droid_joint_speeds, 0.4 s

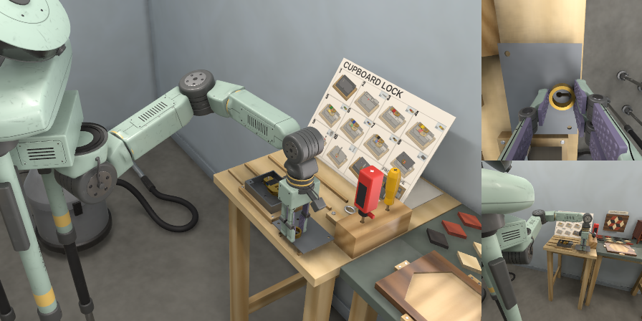R joints -41 105 86 100 74 91 5, 720 -97 50, 0 0 -100, -91 -42 1, 31. Torso joints 618. Base. Camera 464 -1026 932, 10 81 -58, 99 -12 0

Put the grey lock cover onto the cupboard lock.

[-0.46, 0.02, -0.22, 0.20, -0.09, 0.14, 0.20, 0.83, 0.000, 0.000, 0.000, 0.000]
